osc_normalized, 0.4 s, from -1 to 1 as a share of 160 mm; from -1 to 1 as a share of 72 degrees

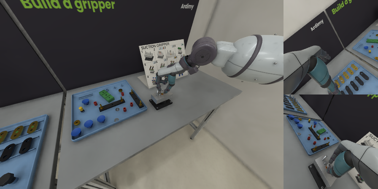R 615 -248 108, 1 1 -100, 75 66 1, 4, tips 21 41 154, 24 76 155, 9 55 86. L 505 547 357, 0 0 -100, -100 0 0, 119, tips 21 14 152, 30 -130 154, 6 -130 154. Base. Head -15 42. Camera 237 -21 445, 72 -19 -67, -26 -97 0

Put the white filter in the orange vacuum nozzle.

[0.001, 0.001, -0.046, 0.000, 0.000, 0.000, 1.00, 0.000, 0.000, 0.000, 0.000, 0.000, 0.000, 0.000, 0.000, 0.000, 0.000, 0.000, 0.000, 0.000, 0.000, 0.000, -1.00, 0.000, 0.000, 0.000, 0.000, 0.000, 0.000, 0.000, 0.000, 0.000, 0.000, 0.000, 0.000, 0.000, 0.000]
